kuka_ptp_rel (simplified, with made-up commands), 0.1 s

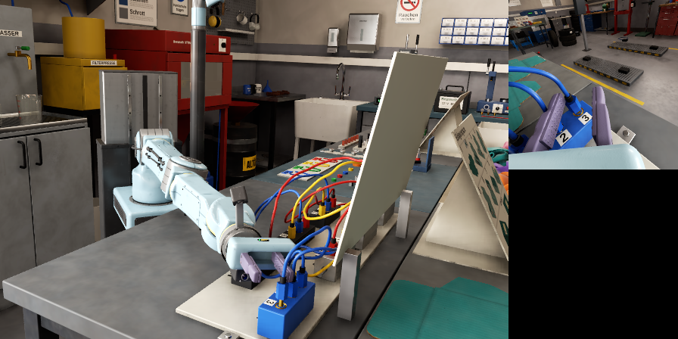R joints 9 88 74 12 12 -15 96, 982 -76 95, 99 -16 0, -16 -98 10, 37. Torso joints 439. Camera 1506 -349 393, -87 43 -24, 43 90 4

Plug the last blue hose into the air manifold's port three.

PTP_REL {A1 -0.04, A2 -0.02, A3 0.16, A4 -0.03, A5 0.97, A6 -0.63, A7 -0.63}
GRIP(39.9)
